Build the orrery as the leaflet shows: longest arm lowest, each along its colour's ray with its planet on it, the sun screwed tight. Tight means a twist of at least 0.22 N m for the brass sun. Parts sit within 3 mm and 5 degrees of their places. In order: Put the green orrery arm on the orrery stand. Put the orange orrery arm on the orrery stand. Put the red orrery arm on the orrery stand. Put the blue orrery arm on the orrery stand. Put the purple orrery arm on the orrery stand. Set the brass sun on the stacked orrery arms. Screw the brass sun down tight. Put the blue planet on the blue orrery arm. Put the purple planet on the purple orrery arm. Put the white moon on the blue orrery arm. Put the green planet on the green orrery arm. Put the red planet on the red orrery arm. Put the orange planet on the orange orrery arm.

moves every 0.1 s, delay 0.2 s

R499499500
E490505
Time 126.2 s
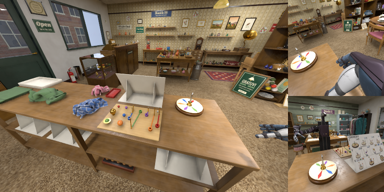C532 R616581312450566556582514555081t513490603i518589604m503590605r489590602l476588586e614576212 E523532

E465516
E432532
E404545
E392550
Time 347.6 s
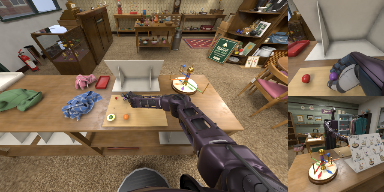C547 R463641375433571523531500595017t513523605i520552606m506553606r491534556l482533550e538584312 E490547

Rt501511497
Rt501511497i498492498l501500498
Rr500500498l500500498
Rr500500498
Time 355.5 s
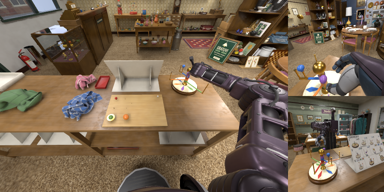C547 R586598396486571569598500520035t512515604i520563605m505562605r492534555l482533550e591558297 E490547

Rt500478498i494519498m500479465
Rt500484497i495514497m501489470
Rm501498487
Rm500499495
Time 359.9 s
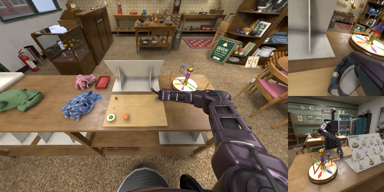C547 R528645382467591527562500579006t514525591i515551592m505537563r492534555l482533550e570575308 E490547

R499500499t501500499i500498499m500500499
Rt501503498i501496497m500500497r500500498l500500498
Rl501500498
Rt500505498i501496498m500500497r500500497
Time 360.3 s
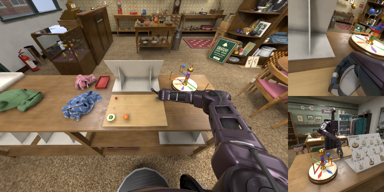C547 R528645382467591527562500579005t515525590i515549592m505537562r492534555l482533550e570575308 E490547

Rm500500497l501500498
Rr500500498l500500498
Rm500500497r500500498l500500498
hold
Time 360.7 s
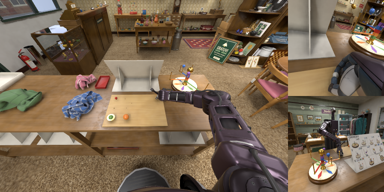C547 R528645382467591527562500579004t514526590i516548591m505537558r492534552l483533547e570575308 E490547

R500498499m500500497r500500498l500500498
R500494499
R500488499
R503484500m500501499r499501499l500501499
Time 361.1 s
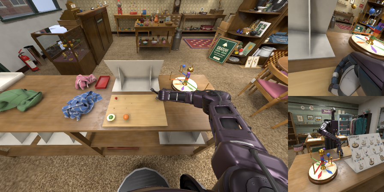C547 R528644382467591527562500579004t514526590i516548592m505537555r492534550l482533545e570575308 E490547

R510482500500501500500e510485499
R523479500500503500500e517484495
R536476502500504500500e524483490
R545473502499505500500
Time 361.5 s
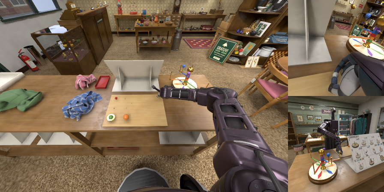C547 R535636382468591527564500577004t514526590i516548592m505538554r491535549l482534544e575570307 E490547

R549470502500506500500
R550469502500506500500
R552469502500506499500
R550470502500506499500e521484484
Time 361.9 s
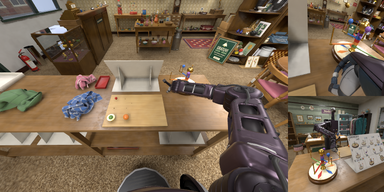C547 R553626383469590530569500572004t514526590i516548592m505538554r491535549l482534544e586563301 E490547

R548471502500506500500e518485485
R545473502500505500500e515487486
R543474502500505500500
R541475502500505500500
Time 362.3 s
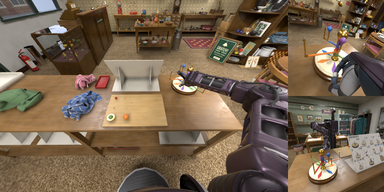C547 R573614385472591532575500566004t514526590i516548592m505538554r491535549l482534544e594556295 E490547

R540475501500505499500
R540475501500505499500
R540475502500505500500
R541475502500505500500
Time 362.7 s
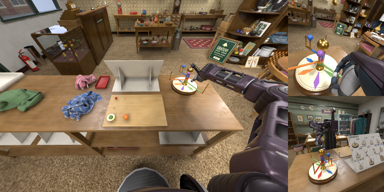C547 R590604386475591533579500561004t514526590i516548592m505538554r491535549l482534544e598554291 E490547

R540476502501505499500
R537477501501505499500
R533479501500504500500
R524484501500503500500
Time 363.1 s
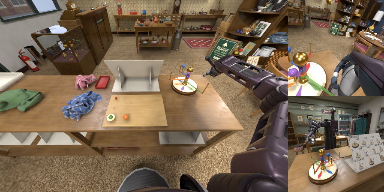C547 R608594387477591535583500555004t514526590i516548592m505538554r491535549l482534544e598552290 E490547

R515489500
R507495499
R502498499500501499500e498495501
R499499499e499496501
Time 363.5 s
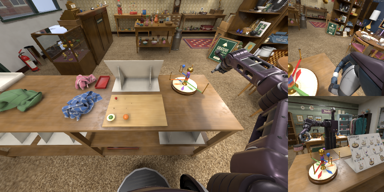C547 R615590387477591536585500553004t514526590i516548592m505538554r491535549l482534544e597551291 E490547

hold
hold
hold
B500499501
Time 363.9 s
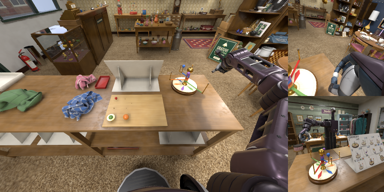C547 R615590387478591536585500552004t514526590i516548592m505538554r491535549l482534544e597550291 E490547

B501493509
B502483523
B504470539
R502502501500500501500 B507460552
